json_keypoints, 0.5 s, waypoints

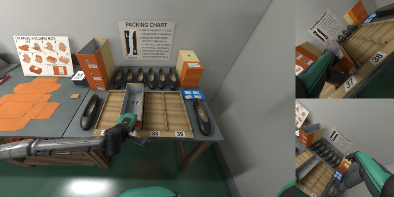R 479 -132 614, 0 0 -100, 100 0 0, 96, tips 15 -12 123, 21 106 124, 4 106 125, -13 107 122, -28 104 102. L 416 39 42, 26 -2 -97, -93 27 -25, 0, tips 15 -39 124, 20 -53 125, 4 -51 124, -12 -49 121, -28 -50 110. Base. Head -5 41. Camera 121 -7 540, 70 -6 -71, -8 -100 1
{"right": {"points": [479.1, -131.8, 733.6, 420.8, -131.8, 613.7, 536.8, -131.7, 613.5], "thumb": [14.9, -12.0, 123.1], "index": [21.1, 105.7, 124.2], "middle": [3.9, 106.3, 125.3], "ring": [-12.6, 106.7, 121.6], "little": [-28.2, 104.4, 102.2]}, "left": {"points": [385.5, 41.6, 157.7, 407.1, 41.5, 39.2, 425.6, 36.0, 44.3], "thumb": [15.4, -39.5, 123.6], "index": [20.4, -53.0, 125.5], "middle": [4.0, -51.3, 123.7], "ring": [-12.2, -48.9, 121.4], "little": [-27.8, -49.9, 109.5]}, "base": [0.0, 0.0, 0.000], "head": [-0.080, 0.711]}

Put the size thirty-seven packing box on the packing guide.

{"right": {"points": [478.5, -131.8, 733.9, 420.5, -131.8, 613.9, 536.5, -131.8, 613.9]}, "left": {"points": [385.4, 42.0, 162.7, 403.8, 42.4, 43.4, 428.9, 34.7, 50.3], "thumb": [15.5, -32.2, 123.8], "index": [20.4, -61.3, 125.8], "middle": [3.4, -59.3, 124.4], "ring": [-12.2, -57.7, 121.6], "little": [-27.7, -58.6, 109.4]}, "base": [-0.2, 0.1, 0.000], "head": [-0.076, 0.707]}
